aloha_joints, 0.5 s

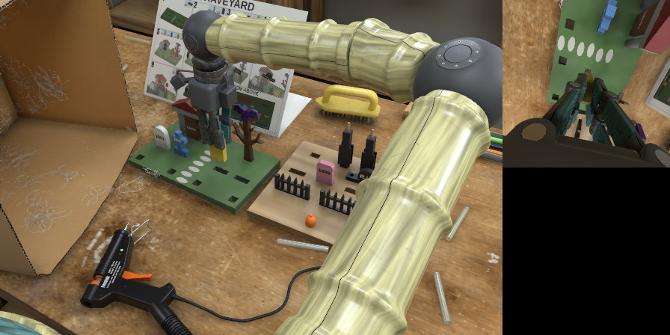R joints 113 31 66 93 -70 -78 -6, 793 -87 118, 0 0 -100, 88 -47 0, 11. Torso joints 588. Base. Camera -54 -280 782, 74 11 -66, 11 -99 -4
[1.975, 0.542, 1.158, 1.629, -1.228, -1.366, -0.106, 0.10, 0.588, 0.000, 0.000, 0.000]

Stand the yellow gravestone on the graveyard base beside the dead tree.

[1.949, 0.544, 1.147, 1.638, -1.253, -1.337, -0.097, 0.06, 0.588, 0.000, 0.000, 0.000]
